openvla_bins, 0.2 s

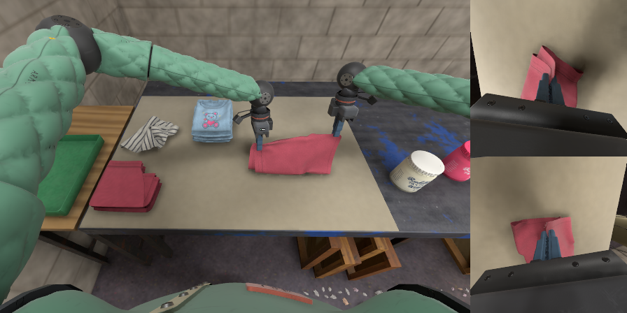R 386 -91 788, 4 80 59, 4 59 -80, 3. L 93 -39 802, 5 80 60, -8 -59 80, 3. Base. Head 0 52. Camera 1522, 0 -61 -79

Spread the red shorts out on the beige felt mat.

128 122 148 117 126 124 12 129 124 140 118 125 123 12 128 128 128 128 128
